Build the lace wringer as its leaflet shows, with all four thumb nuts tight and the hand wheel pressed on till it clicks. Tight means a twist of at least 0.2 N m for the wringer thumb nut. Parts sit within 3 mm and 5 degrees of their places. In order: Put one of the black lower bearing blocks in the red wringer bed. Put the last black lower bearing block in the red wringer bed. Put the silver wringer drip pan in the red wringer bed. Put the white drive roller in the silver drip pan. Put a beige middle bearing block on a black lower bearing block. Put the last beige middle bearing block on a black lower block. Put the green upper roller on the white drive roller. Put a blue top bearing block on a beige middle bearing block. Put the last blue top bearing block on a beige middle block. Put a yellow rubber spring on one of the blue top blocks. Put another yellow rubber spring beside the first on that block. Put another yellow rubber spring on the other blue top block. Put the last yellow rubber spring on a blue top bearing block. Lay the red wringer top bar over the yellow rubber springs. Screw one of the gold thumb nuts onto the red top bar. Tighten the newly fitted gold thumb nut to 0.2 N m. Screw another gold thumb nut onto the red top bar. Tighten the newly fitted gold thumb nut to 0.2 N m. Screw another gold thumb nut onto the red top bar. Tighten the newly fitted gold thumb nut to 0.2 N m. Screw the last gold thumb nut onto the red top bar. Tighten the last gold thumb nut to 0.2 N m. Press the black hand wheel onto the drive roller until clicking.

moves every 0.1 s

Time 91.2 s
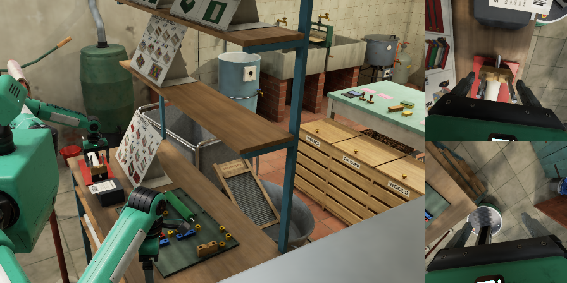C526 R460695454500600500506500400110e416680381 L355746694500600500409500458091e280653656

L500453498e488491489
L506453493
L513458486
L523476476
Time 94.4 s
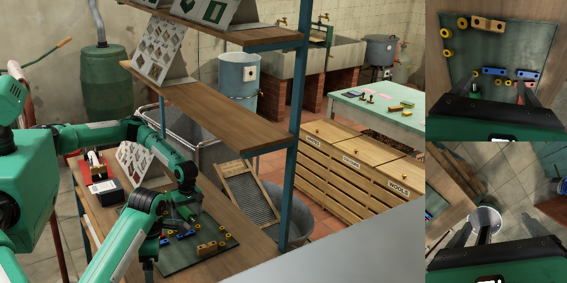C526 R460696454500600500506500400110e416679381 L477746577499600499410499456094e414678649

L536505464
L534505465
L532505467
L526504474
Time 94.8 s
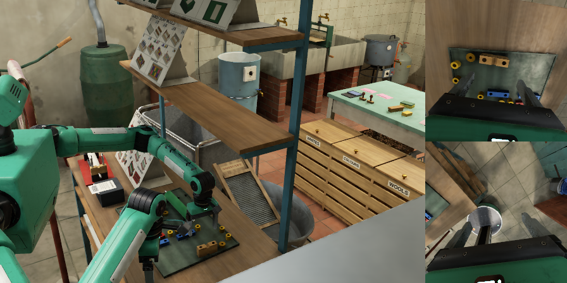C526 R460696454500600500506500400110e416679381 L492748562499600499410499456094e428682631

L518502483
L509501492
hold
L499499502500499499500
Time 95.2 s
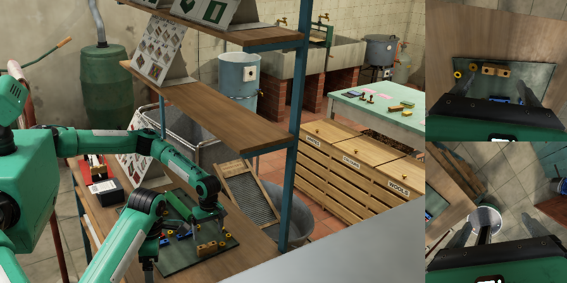C526 R460696454500600500506500400110e416679381 L496749558499600499410499456094e431682624

hold
hold
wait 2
L499499501
L499499502
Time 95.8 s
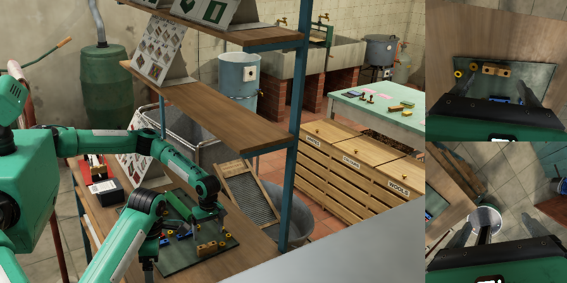C526 R460696454500600500506500400110e416679381 L496749559500600500411500455094e431682625

hold
hold
hold
L498510500
L497522500
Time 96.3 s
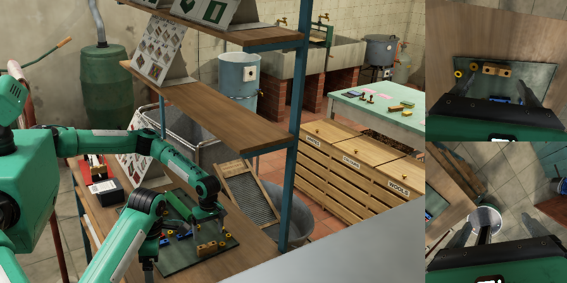C526 R459696454500600500506500400110e416679381 L496751559500600500411500455094e431683625

L497528500e500511494
L497527500
L498520501
L498512501
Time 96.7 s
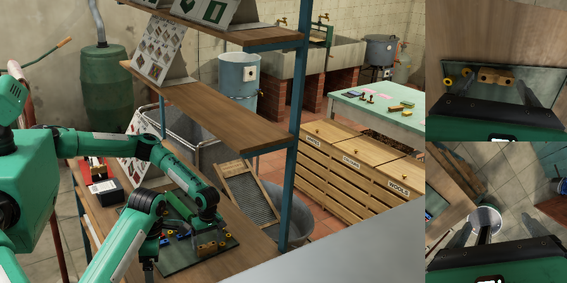C526 R460696454500600500506500400110e416679381 L495762559500600500411500455094e430688623

L499505500
hold
hold
L498499501500500500460
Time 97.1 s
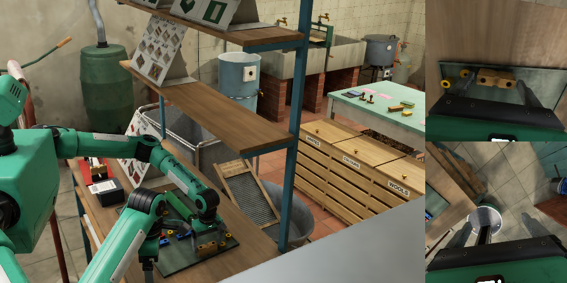C526 R460696454500600500506500400110e416679381 L495764559500600500411500455094e430689622

L498499501500500500460
L499499500500500500460
L499499500500500500490
L499499500500500500490
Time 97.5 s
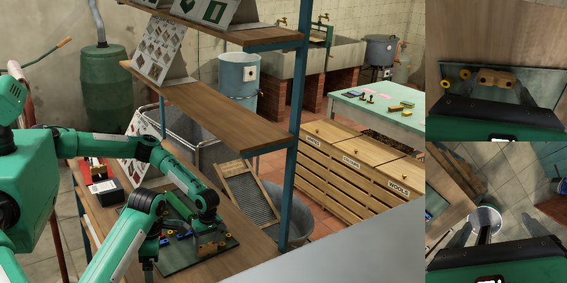C526 R460696454500600500506500400110e416679381 L495764559500600500411500455079e430689622

L499499501500500499490
hold
L499499501500500500500
hold
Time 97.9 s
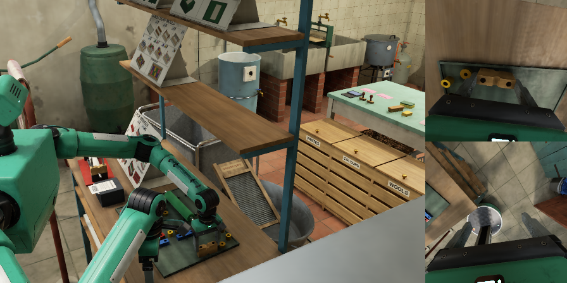C526 R460696454500600500506500400110e416679381 L495764559500600500411500455079e430689623

hold
hold
L499490500
L499479501
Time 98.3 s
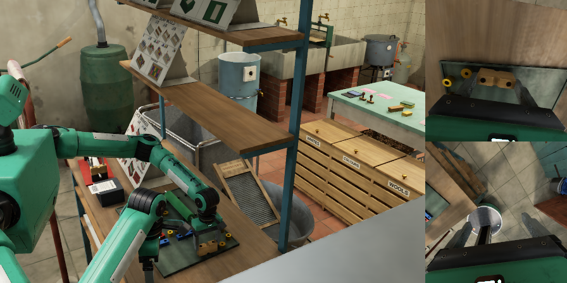C526 R460696454500600500506500400110e416679381 L495763559500600500411500455079e430688623

L498465502
L494457506
L484462518e492480523
L474473530
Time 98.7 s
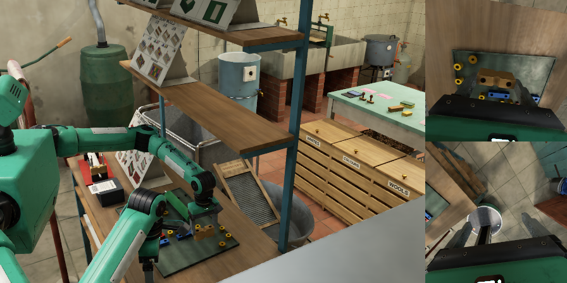C526 R460696454500600500506500400110e416679381 L491745564501600500411501455079e428681630

L468483538
L465489540
L464492541
L464493541500501501500
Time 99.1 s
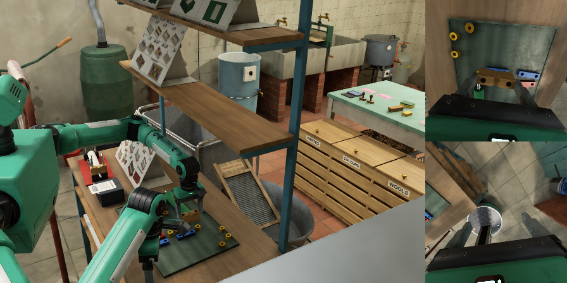C526 R460696454500600500506500400110e416679381 L476740581501600500410501456079e415677648

L464492540e465491534
L464492540e463490532
L465492540e460493530
L465492540e458492528
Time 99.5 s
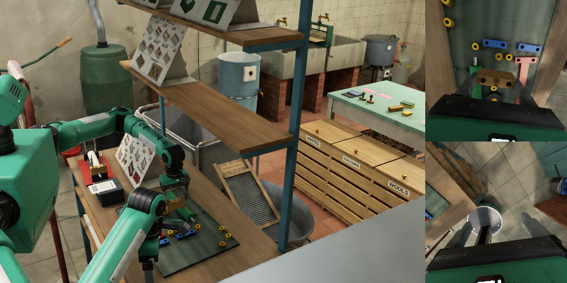C526 R459696454500600500506500400110e416679381 L460737599500600500410500456079e397674663

L464492540
L464492540
L465492539
L465491539
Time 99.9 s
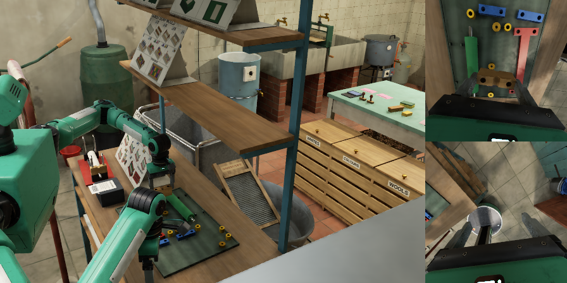C526 R459696454500600500506500400110e416679381 L445734617500600500410500456079e376669674

L465491539
L465491539
L465492539
L465492539
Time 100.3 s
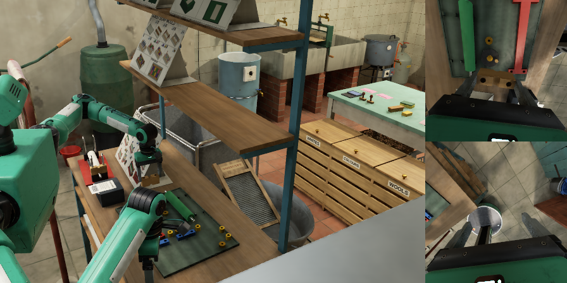C526 R459696454500600500506500400110e416679381 L429730634500600500410500456079e351665679

L466491538
L466491538
L465491539e451492496
L465491539
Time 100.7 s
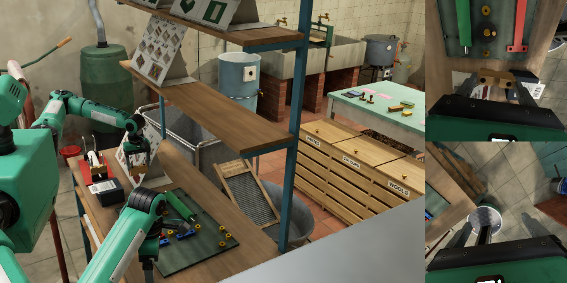C526 R459696454500600500506500400110e416679381 L414727652500600500410500456079e328660678

L466491539500501500500
L465492538
L465491538
L465491539e463494486
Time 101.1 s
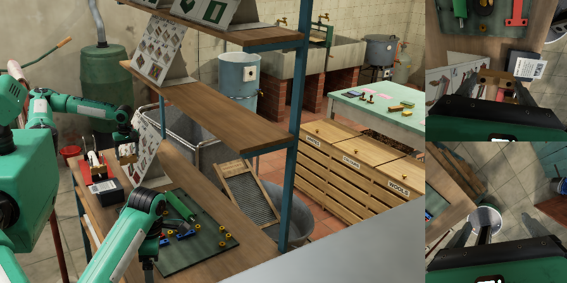C526 R459696454500600500506500400110e416679381 L398723669500600499410500457079e308656673

L466492538e467496486
L466493539e473498487
L465494540e475497487
L465496539e477496487
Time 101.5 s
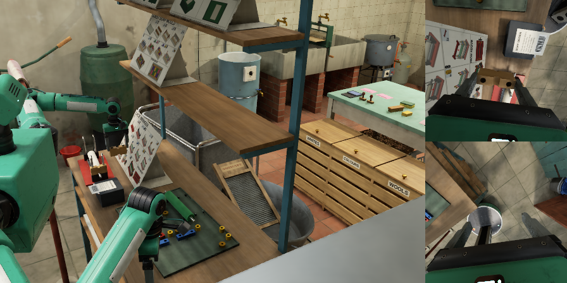C526 R459696454500600500506500400110e416679381 L383721687500600499410500457079e295654666

L465498539e480497488
L465498539e484500490
L465498539
L465499539
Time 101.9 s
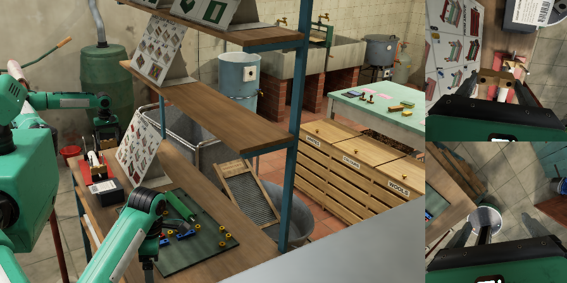C526 R459695454500600500506500400110e416679381 L367721705500600499410500457079e287654661

L465500539
L465500539
L465500539e497504498
L465500539
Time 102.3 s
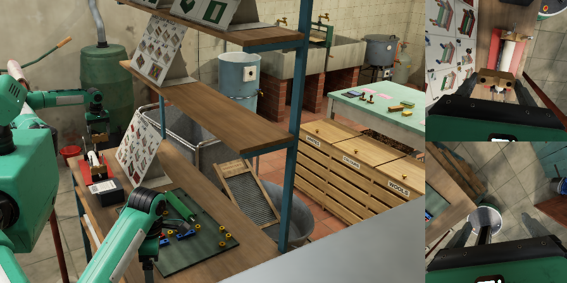C526 R459696454500600500506500400110e416679381 L353721720500600499410500457079e285654660

L465500539501501500500
L465500539
L467500537
L470500534
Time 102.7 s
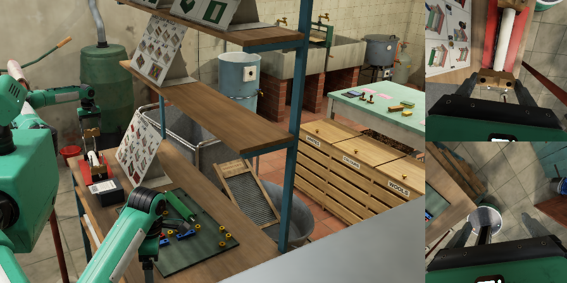C526 R459695454500600500506500400110e416680381 L336722740500600499409500458079e287655661

L476499527
L484499518
L492499508
hold
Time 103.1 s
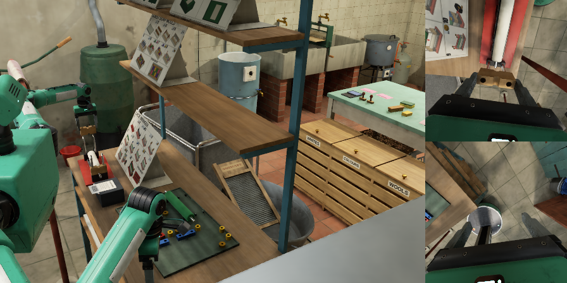C526 R460695454500600500506500400110e416680381 L330722747500600500409500458079e290656664

hold
hold
hold
L500498498
L500498497
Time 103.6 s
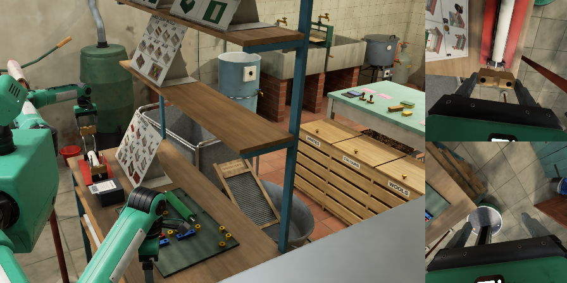C526 R459695454500600500506500400110e416680381 L331722746500600500409500458079e290656664

hold
hold
hold
L498500500
L497501502
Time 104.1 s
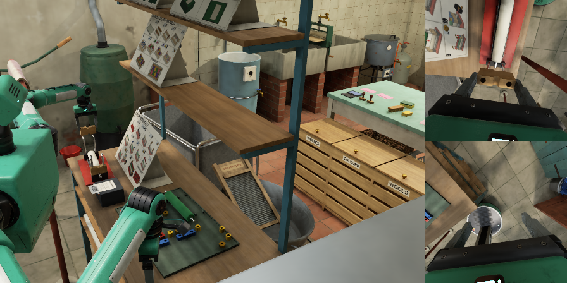C526 R459695454500600500506500400110e416680381 L330723746500600500409500458079e290656664

L497501503
L497501502
L497502502
L496502503
